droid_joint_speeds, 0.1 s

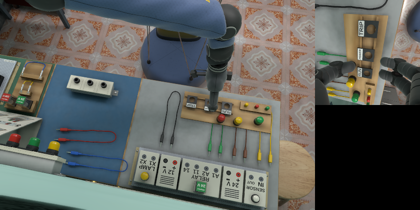R joints 109 11 -107 116 -66 0 19, 639 137 66, 18 12 -98, -98 10 -17, 52, tips 0 -38 161, 15 36 163, -15 36 163. Torso joints 573. Base. Camera 1008 -27 949, -34 -5 -94, -9 100 -2

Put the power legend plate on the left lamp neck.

[-0.06, -0.17, -0.17, -0.45, -0.07, 0.57, -0.25, 0.66, 0.000, 0.000, 0.000, 0.000, 0.000, 0.000, 0.000, 0.000, 0.000, -0.002, 0.000, 0.000, 0.00]
